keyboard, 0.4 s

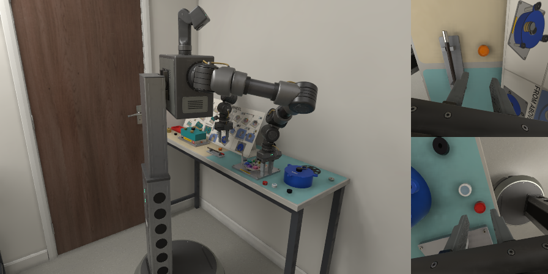R 309 577 1228, -1 100 0, -85 -1 -53, 39. L 123 555 1674, 0 100 -1, 93 0 37, 39. Base. Camera 639, 0 30 95, 100 -1 0

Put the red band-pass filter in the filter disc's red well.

L> a11 f19 w26
